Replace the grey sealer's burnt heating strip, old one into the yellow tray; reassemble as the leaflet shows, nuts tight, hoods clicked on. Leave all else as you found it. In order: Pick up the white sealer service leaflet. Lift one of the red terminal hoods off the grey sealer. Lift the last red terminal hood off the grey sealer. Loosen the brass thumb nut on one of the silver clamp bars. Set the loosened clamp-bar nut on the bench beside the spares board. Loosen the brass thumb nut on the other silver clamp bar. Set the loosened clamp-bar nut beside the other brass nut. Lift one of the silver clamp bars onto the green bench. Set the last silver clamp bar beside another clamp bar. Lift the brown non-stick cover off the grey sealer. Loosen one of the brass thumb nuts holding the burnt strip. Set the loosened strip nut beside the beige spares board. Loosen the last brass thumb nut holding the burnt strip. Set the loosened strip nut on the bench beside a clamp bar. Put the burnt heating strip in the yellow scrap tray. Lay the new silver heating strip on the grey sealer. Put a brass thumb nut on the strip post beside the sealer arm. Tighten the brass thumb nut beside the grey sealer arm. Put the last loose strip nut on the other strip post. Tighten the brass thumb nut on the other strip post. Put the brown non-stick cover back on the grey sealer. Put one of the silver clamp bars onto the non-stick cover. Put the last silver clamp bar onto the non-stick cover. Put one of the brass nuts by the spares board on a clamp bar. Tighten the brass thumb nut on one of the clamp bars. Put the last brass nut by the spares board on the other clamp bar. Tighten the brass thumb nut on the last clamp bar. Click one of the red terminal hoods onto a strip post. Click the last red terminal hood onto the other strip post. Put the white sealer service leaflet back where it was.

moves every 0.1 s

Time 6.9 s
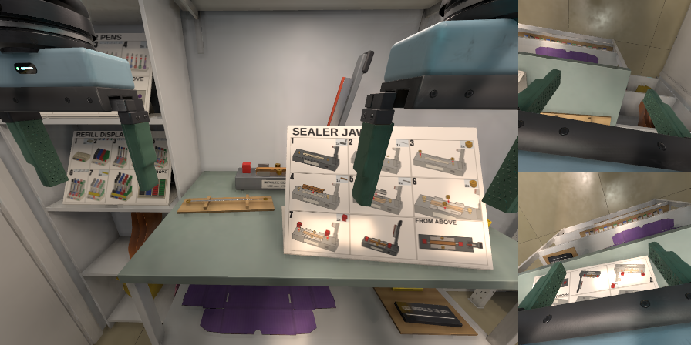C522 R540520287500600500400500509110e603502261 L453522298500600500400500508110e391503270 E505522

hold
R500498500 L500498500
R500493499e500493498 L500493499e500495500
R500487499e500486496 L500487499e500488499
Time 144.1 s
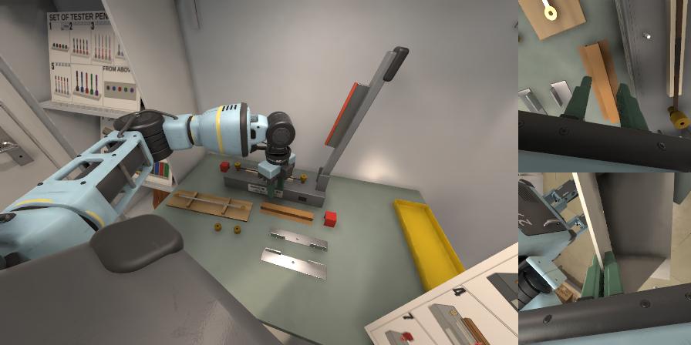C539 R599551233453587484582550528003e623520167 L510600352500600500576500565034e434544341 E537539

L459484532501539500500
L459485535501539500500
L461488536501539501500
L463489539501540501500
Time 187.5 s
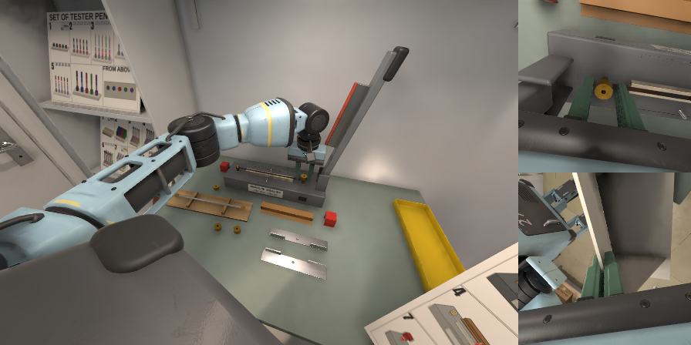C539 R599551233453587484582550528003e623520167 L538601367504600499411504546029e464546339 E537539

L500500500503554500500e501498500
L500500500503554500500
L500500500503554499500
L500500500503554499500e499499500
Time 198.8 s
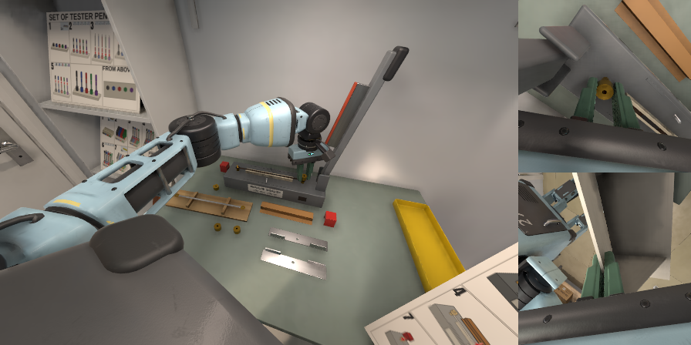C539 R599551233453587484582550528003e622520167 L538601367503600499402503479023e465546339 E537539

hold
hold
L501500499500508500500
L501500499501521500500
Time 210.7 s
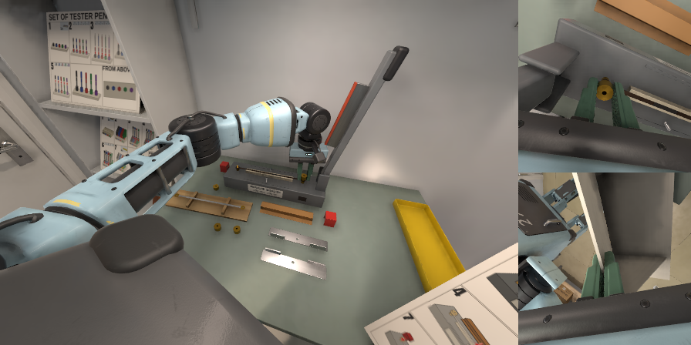C539 R599551233453587484582550528003e622520167 L538600367502600499400502505019e465545339 E537539

L499498500498464499500
L499498500498480499500
L499498500499493499500
hold
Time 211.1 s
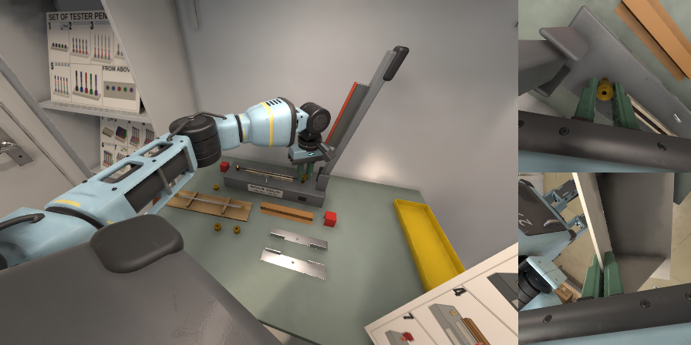C539 R599551233453587484582550528003e622520167 L538600367502600499402502480019e465546339 E537539

hold
L499498500500500499510
hold
hold
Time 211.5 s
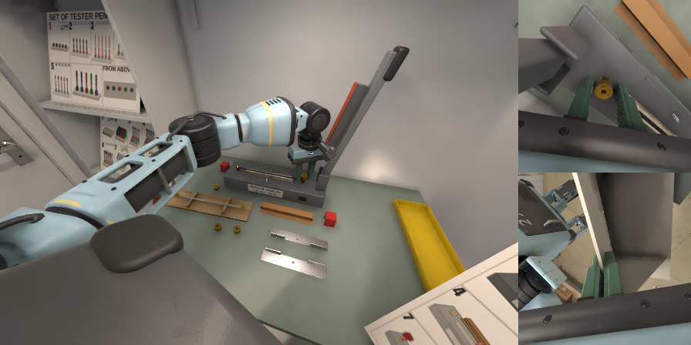C539 R599551233453587484582550528003e623520167 L538600367503600499402503479029e465546339 E537539

L500500500500501499500
L500500500500503499500
L500500500500514499500
L500500500501528500500e499497499
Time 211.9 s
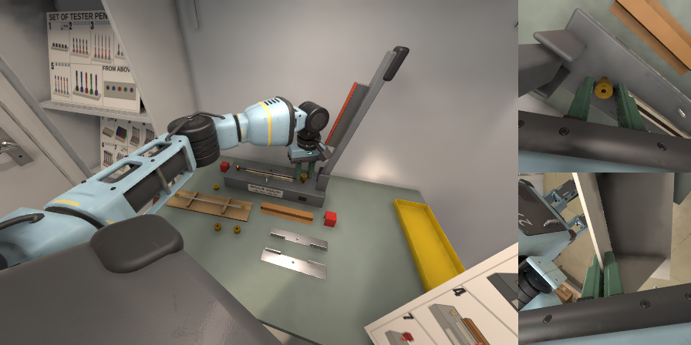C539 R599551233453587484582550528003e623520167 L538600367504600498400504494029e464546339 E537539

L500501500502541500500
L500500500503549499500
L500501500503554499500
L500500500503555499500e500498500
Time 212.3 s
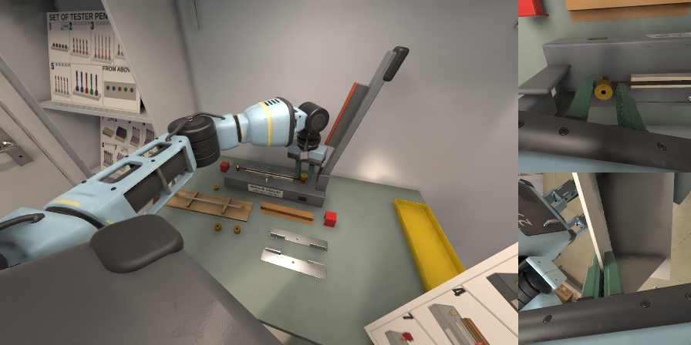C539 R599551233453587484582550528003e623520167 L538600367504600499422504563029e464546339 E537539

L500500500503554500500
L500499500503555499500
L500501499503555499500
L500500500503554499500e499498500
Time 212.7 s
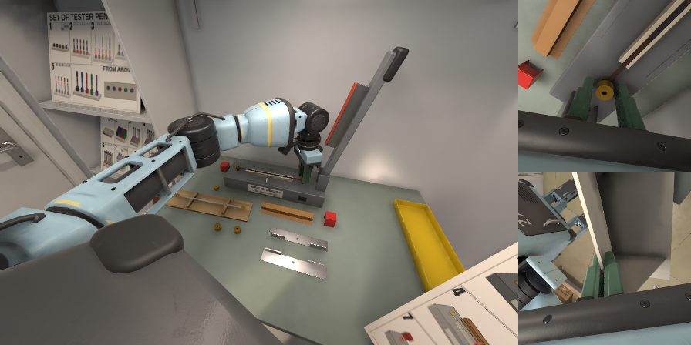C539 R599551233453587484582550528003e623520167 L538601367504600499494502600029e464547339 E537539

L500500500503554500500
L500499500503554499500
L500501500503555499500
L499500501503555499500e498498500
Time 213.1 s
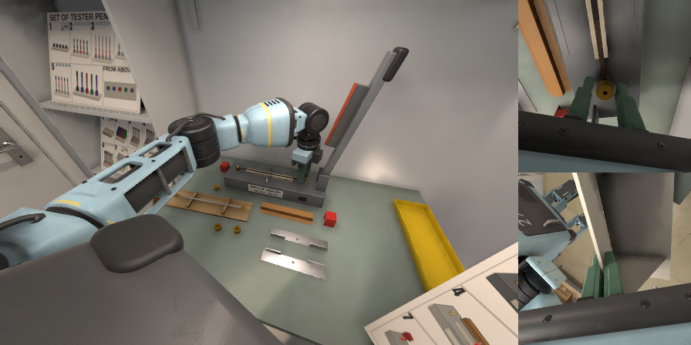C539 R599551233453587484582550528003e623520167 L538601367504600499568498573029e464547339 E537539

L500500500503555499500
L500500500504555499500
L500501500503555499500
L500500500503554499500e499498500
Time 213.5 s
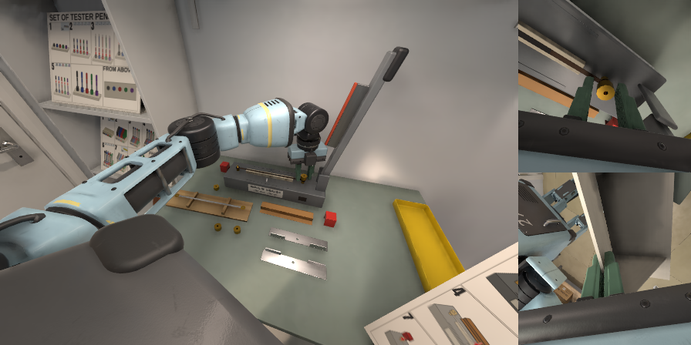C539 R599551233453587484582550528003e623520167 L538601367504600498600496499029e464547339 E537539

L500500500503554499500
L500500500503552499500
L500501500503545500500
L500500500502535500500
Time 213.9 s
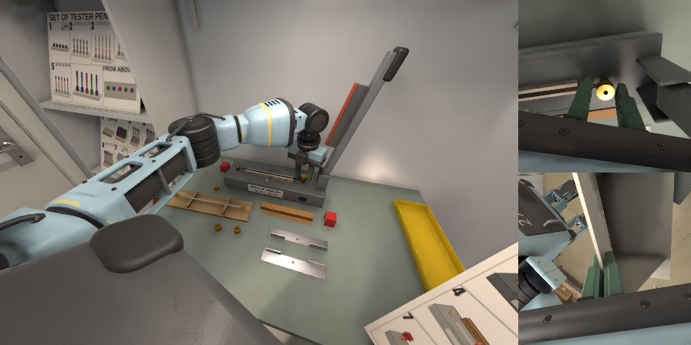C539 R599551233453587484582550528003e623520167 L538601367504600499574496433029e465547339 E537539

L500500500501520500500e500497500
hold
L500500500500501500500
L500500500
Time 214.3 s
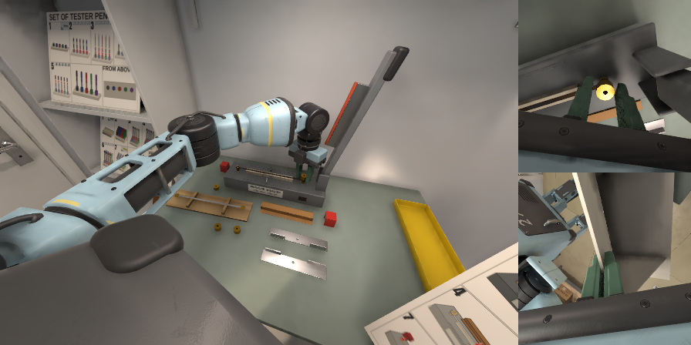C539 R599551233453587484582550528003e623520167 L538601367504600499566497425029e465546339 E537539

L500500500500500500470
hold
hold
hold
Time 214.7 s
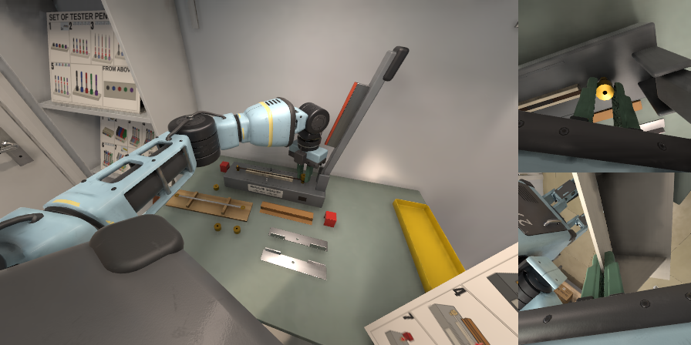C539 R599551233453587484582550528003e622520167 L538601367503600499566497425021e465546339 E537539

L500500500500492499500
L500500500499479500500
L499500500497466500500
L499500500496454500500
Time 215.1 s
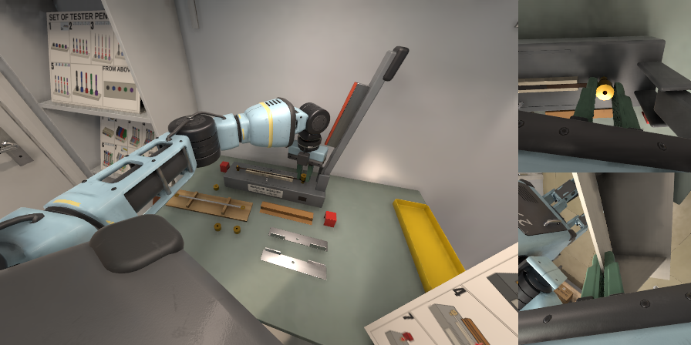C539 R599551233453587484582550528003e622520167 L538601367503600500589497455021e465546339 E537539

L499500500496448499500e498499501
L500500500497446499500
L499499500497445499500
L499499500496445499500
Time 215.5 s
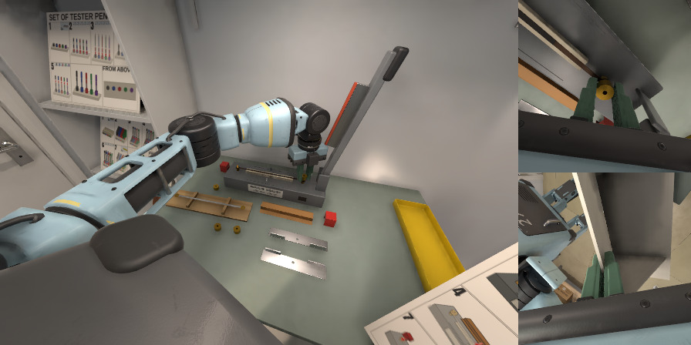C539 R599551233453587484582550528003e622520167 L538601367503600499594497534021e465546339 E537539

L499499500496445500500e498498500
L499499500497446500500
L499499500498446500500
L499499500497445501500
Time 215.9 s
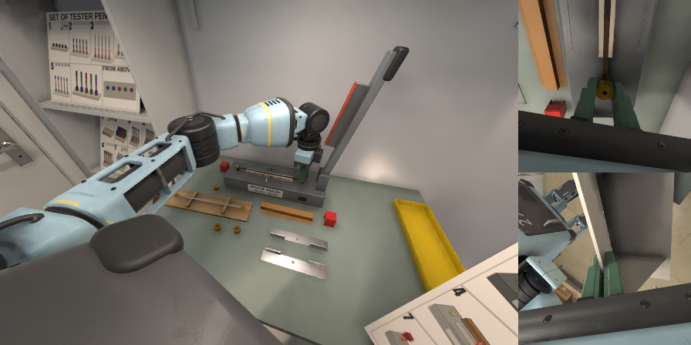C539 R599551233453587484582550528003e622520167 L538601367504600499539499592020e464546339 E537539

L499499500497446501500e501498500
L499499500497445501500
L498499500496445501500
L498499500496445500500e501498501
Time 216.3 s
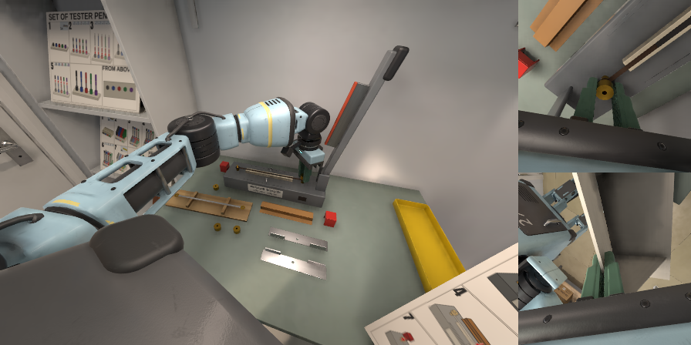C539 R599551233453587484582550528003e622520167 L538600367504600500459501591020e464546339 E537539

L499499500496446500500
L499499500496445500500
L499499499495445500500
L499498499495445500500e498499499
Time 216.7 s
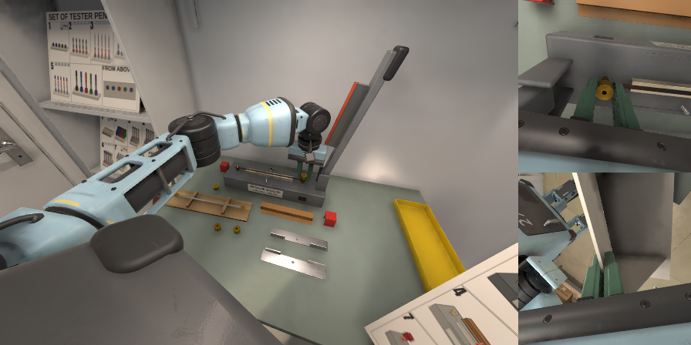C539 R599551233453587484582550528003e622520167 L538600367503600500405502532021e465546339 E537539

L499498499496451499500
L499498499497459499500
L499498500498472499500
L499498500499487499500
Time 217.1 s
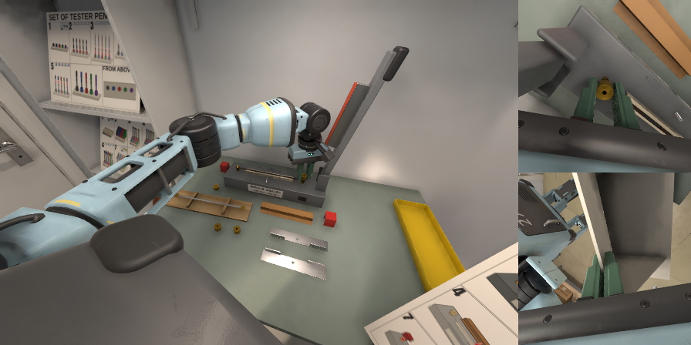C539 R599551233453587484582550528003e622520167 L538601367502600499402502480021e465546339 E537539

hold
hold
L499498500500501499510
L499498500500501499508
